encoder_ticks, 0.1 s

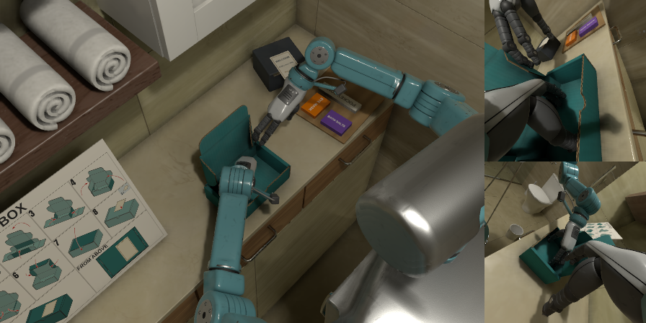R joints 53 37 -39 79 89 -77 -72, 535 -198 970, 19 10 -98, -3 99 10, 95, tips 15 -7 124, 21 101 126, 3 104 125. L joints 47 3 -56 76 32 -63 1, 509 -64 876, 4 4 -100, -63 78 1, 82, tips 14 1 124, 23 -102 124, 3 -91 123. Torso joints 362. Base. Camera 30 366 2010, 40 -35 -84, -71 -71 -4
2652,2468,1602,2943,3063,1173,1226,95,15,-7,124,21,101,126,3,104,125,2588,2077,1416,2908,2408,1332,2062,82,14,1,124,23,-102,124,3,-91,123,362,0,0,2048

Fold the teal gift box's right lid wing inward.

2666,2470,1608,2886,3088,1138,1193,95,15,-8,125,21,101,126,2,103,125,2587,2072,1411,2883,2413,1332,2054,65,15,-11,125,21,-89,126,4,-89,125,361,0,0,2048
